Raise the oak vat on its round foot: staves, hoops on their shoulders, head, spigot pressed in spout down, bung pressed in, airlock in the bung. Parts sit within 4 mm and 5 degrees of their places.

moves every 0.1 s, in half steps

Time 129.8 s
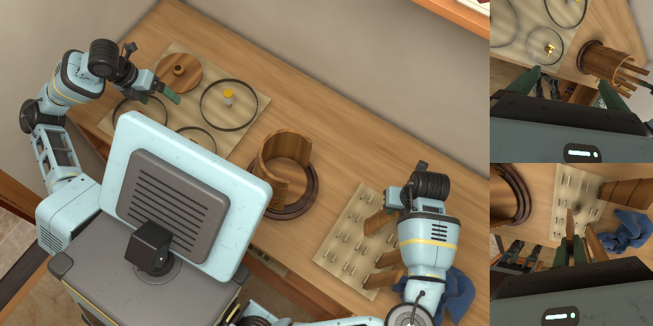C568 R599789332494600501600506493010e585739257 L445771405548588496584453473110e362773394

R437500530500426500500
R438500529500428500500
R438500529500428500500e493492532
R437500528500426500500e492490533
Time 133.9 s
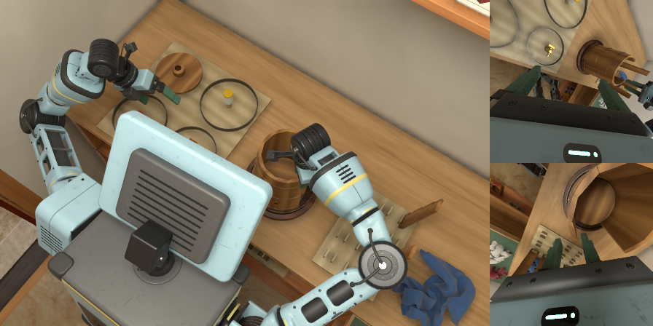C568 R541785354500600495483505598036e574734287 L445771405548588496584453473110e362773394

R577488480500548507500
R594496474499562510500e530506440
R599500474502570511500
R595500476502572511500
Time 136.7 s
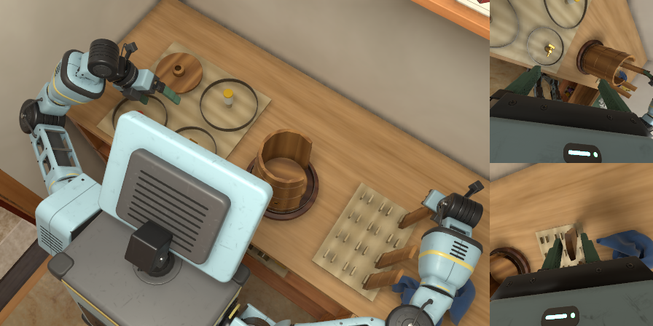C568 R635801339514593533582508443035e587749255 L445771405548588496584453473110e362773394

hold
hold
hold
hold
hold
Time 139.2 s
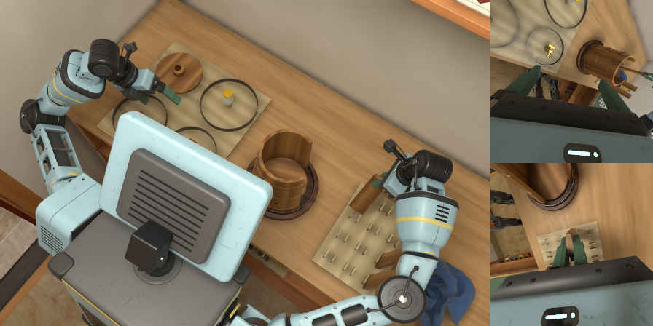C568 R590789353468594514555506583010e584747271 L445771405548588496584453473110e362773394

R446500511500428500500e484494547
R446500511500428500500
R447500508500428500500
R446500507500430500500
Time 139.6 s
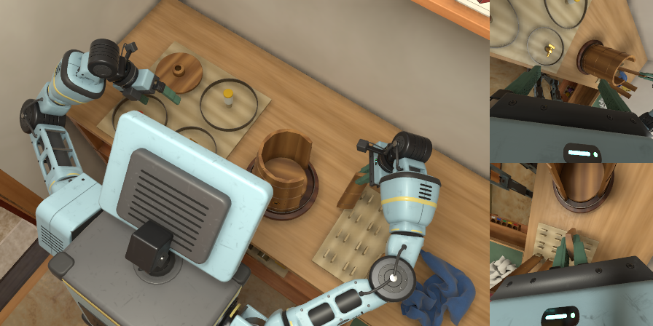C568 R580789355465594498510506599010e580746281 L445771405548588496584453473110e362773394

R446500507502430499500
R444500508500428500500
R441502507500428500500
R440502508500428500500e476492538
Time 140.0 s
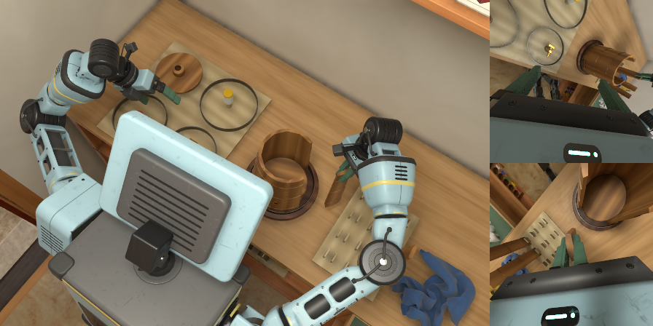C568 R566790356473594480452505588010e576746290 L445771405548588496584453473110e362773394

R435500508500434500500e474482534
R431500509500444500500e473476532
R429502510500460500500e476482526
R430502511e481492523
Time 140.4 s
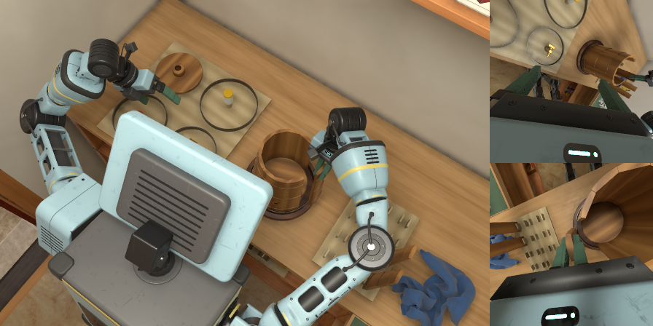C568 R553790358482594472425505566010e571743297 L445771405548588496584453473110e362773394

R448502510e487498517
R475500505e495500508
R494500501e498500501
hold
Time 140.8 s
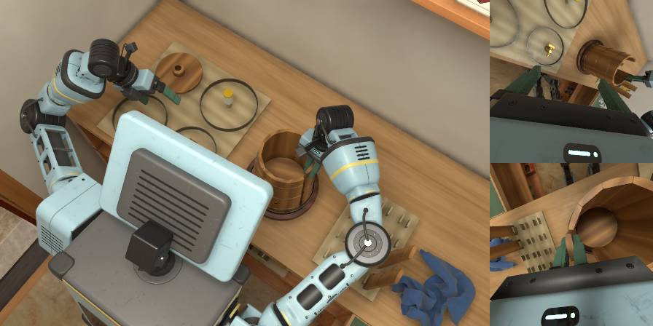C568 R546790359482594471424505565010e569743299 L445771405548588496584453473110e362774394

hold
R498510497498504501500
R497516495498508501500
R497524495500508500500
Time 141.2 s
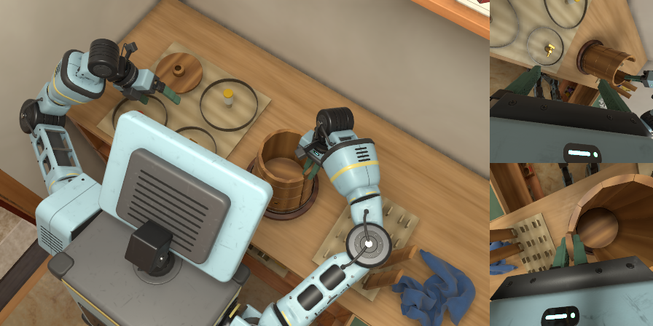C568 R546792359481594471426505567010e569743298 L445771405548588496584453473110e362773394

R498528497501506502500
R499526498500504500500
R499518498500504500500
R497510499
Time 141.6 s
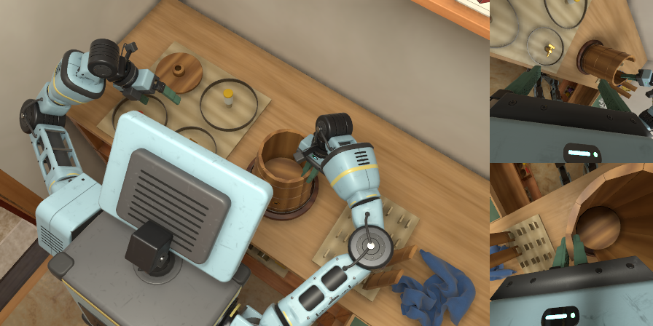C568 R545798358479594473429505570010e571746297 L445771405548588496584453473110e362773394

R500506500
hold
hold
hold
R500502500500500500526
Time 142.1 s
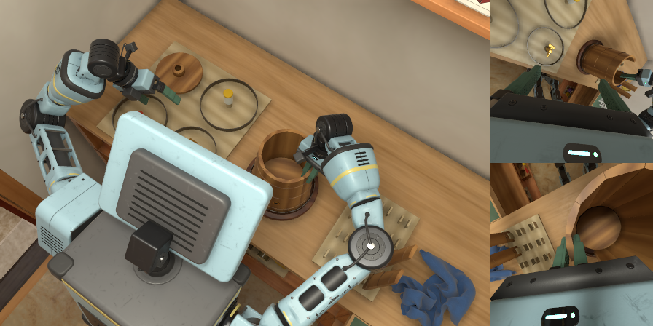C568 R545798358479594473429505570010e571746297 L445771405548588496584453473110e362773394

hold
hold
hold
R502486503
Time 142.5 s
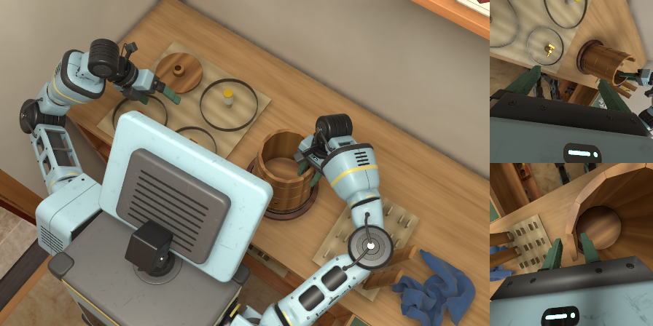C568 R545799358479594473429505570036e571747297 L445771405548588496584453473110e362773394

R508464509
R513448513
R515442514502500499500
R523448500503498498500
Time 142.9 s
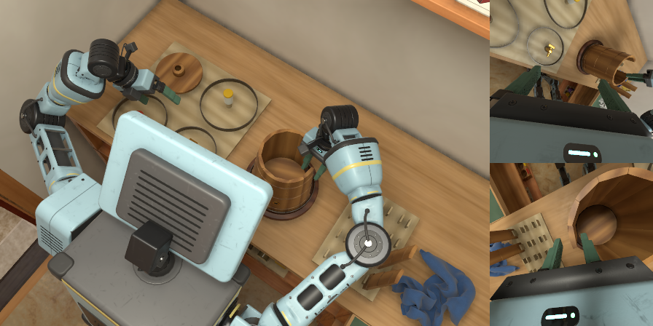C568 R548789361479594473429505570036e569743299 L445771405548588496584453473110e362773394

R532464476503498498500e515476470
R547484446505498497500e538484438
R562496419510496497500e554494407
R570498405513494495500e557500385
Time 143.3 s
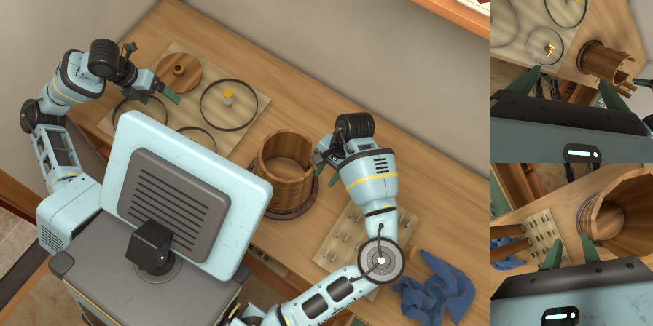C568 R555784353482595476428503569036e576739286 L445771405548588495584453473110e362774394

R571500400513494495500e550506377
R571502400513494495500e542514378
R572500402513494495500e531516375
R572500402513492495500e520520377
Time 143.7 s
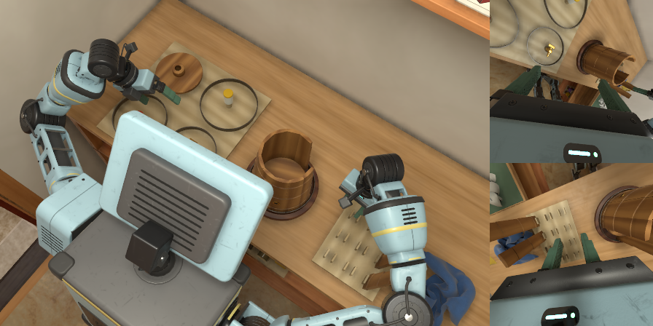C568 R573784329487598487424499565036e585742259 L445771405548588496584453473110e362774394

R572500402516492495500e510526380
R572502402516494495500e501530381
R570500403513494495500
R570500403511494496500
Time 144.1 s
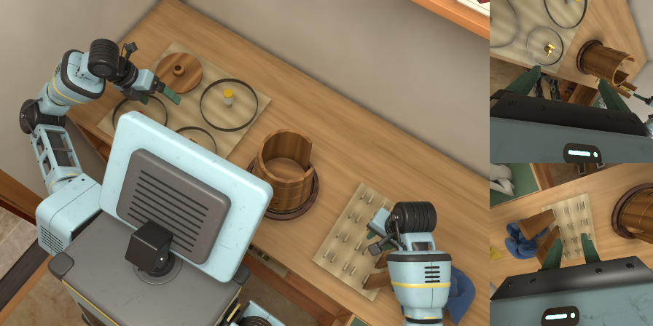C568 R589784308492600498421494561036e586748234 L445771405548588496584453473110e362773394

R568500404511496496500
R558510417508496498500
R537526445505496497500
R519544473
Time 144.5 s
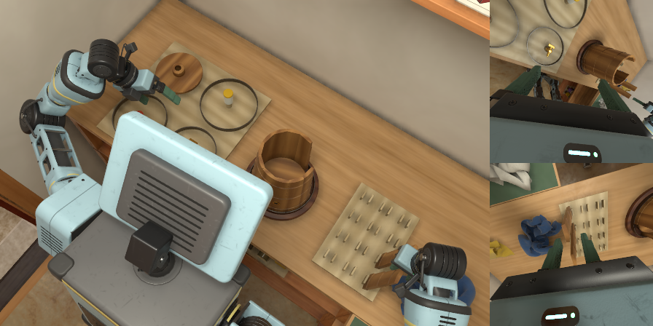C568 R601787290494600505419492558036e582755217 L445771405548588496584453473110e362773394

R505556492500500500500
R498558501
R497556502
R497544499
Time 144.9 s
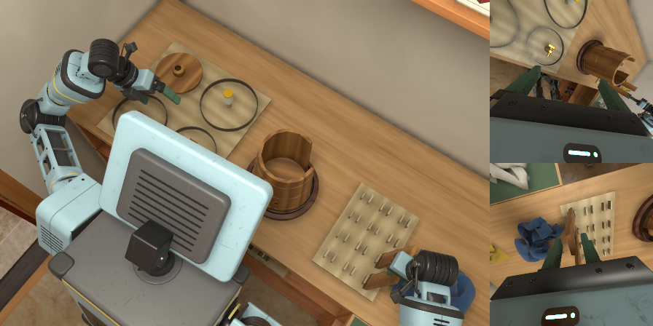C568 R601797290494600505419492557036e581758214 L445771405548588496584453473110e362773394

hold
R498504501
hold
hold
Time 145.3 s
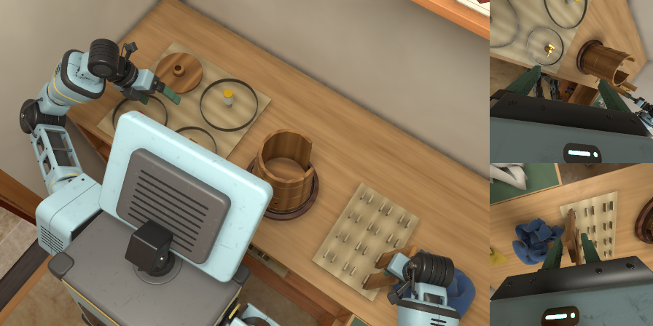C568 R601802290494600505419492558036e581759214 L445771405548588496584453473110e362773394

R500498500500500500464
hold
hold
hold
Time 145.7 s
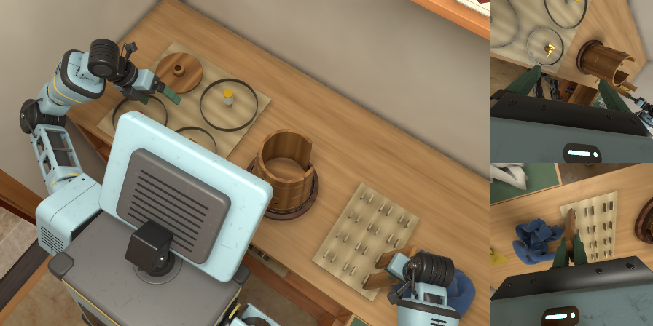C568 R601801290494600505419492558010e581759214 L445771405548588496584453473110e362773394

hold
hold
R500488500
R500468500
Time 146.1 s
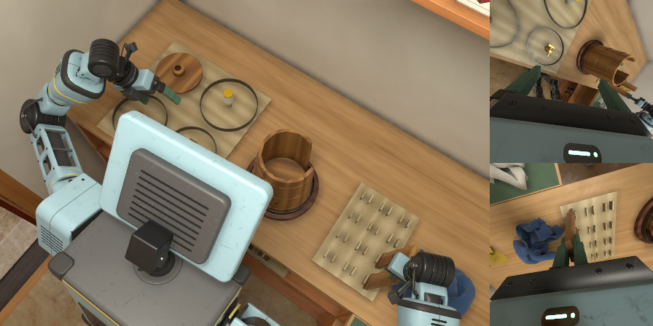C568 R601800289494600505419492558010e581759214 L445771405548588496584453473110e362773394

R501450502
R499444503
R493454516
R484472535
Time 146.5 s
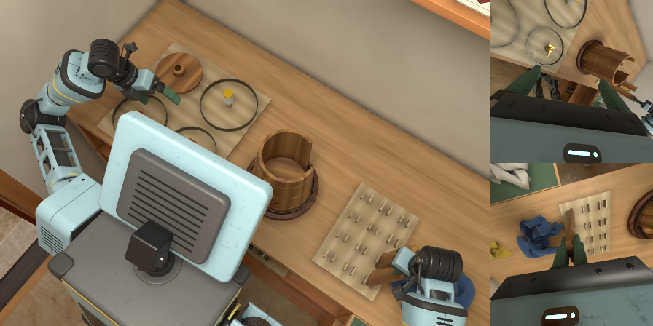C568 R600789292494600505419492558010e582757217 L445771405548588496584453473110e362773394

R472488558500514500500e513476538
R461498576500538500500e514470552
R456500582500558500500
R456502575500568500500
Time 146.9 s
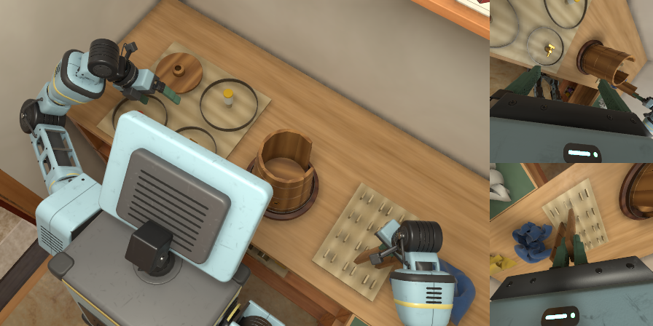C568 R591789308496600506440492580010e585751227 L445771405548588496584453473110e362773394

R459502568500572500500
R462500565500574500500
R462500562500574500500
R464500561500572500500e502476555
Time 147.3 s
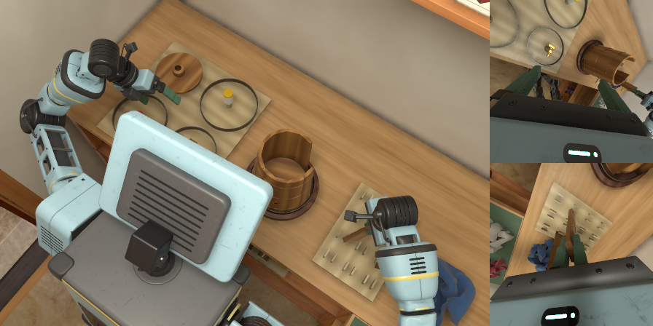C568 R583789321500600507491493599010e587748240 L445771405548588496584453473110e362773394

R466500560500572500500e499472557
R467500559500572500500
R468498561500574500500
R468502561500574500500
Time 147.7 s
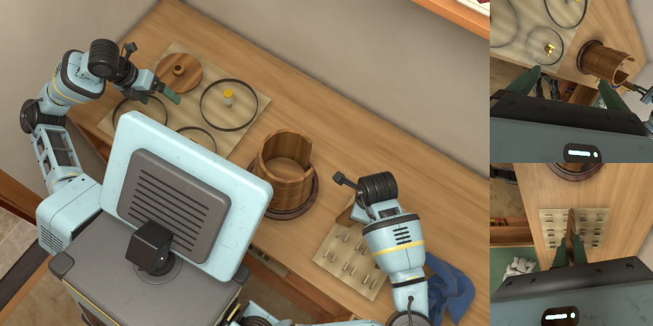C568 R576789335503600506544493590010e586742253 L445771405548588496584453473110e362774395

R467500562500572500500
R468500563500572500500e482476568
R469500565500572500500
R470498567502574499500
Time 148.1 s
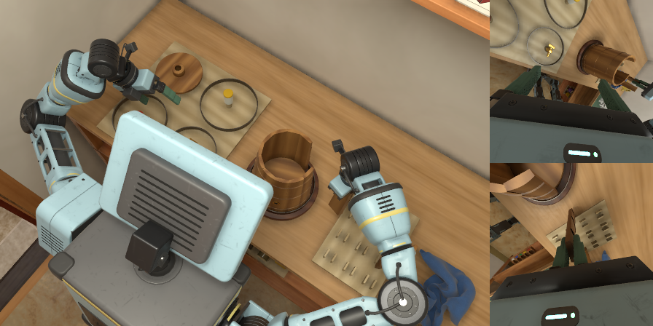C568 R570789347505600504580494560010e582738269 L445771405548588496584453473110e362774395

R469500569500574500500
R467502573500572500500
R463502575500570500500
R457502577502568499500e452488580
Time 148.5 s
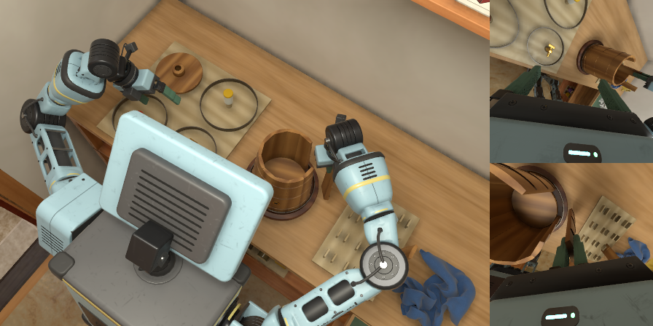C568 R561790364505600500600495504010e575736286 L445771405548588496584453473110e362774395

R449502558502554499500
R445502528502532499500
R458502504500514500500
R482502497
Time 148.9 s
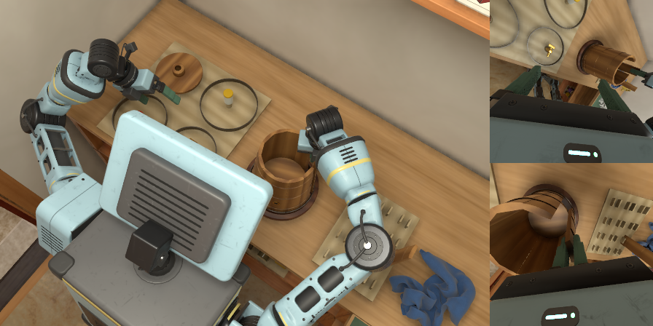C568 R551791370506600499598494482010e568734296 L445771405548588496584453473110e362774395

hold
hold
hold
R498506497500506500500
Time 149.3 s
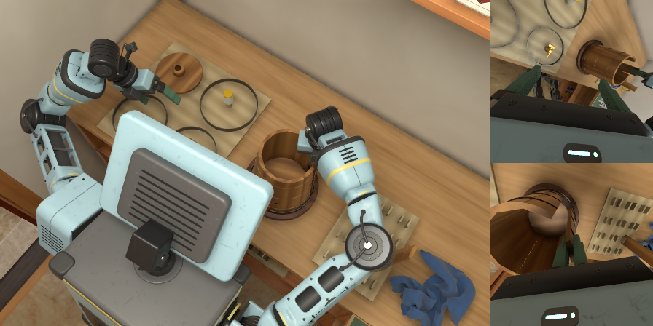C568 R551791370505600499598494482010e568734296 L445771405548588496584453473110e362774395

R499516494503510501500
R500524493500510500500
R501528495500506500500
R499524498500504500500
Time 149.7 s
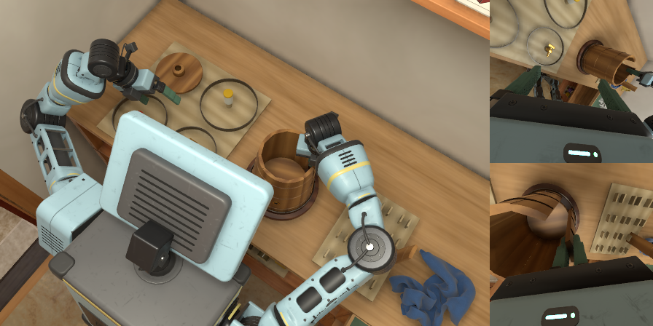C568 R551796369505600499597495476010e569736295 L445771405548588496584453473110e362774395

R499518498
R497510499
R500506500
R500504500
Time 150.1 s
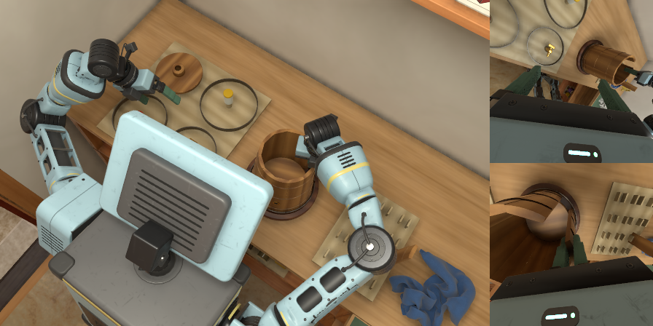C568 R551798369505600499597495475010e570737295 L445771405548588496584453473110e362774395

hold
hold
R500502500500500500526
hold
hold
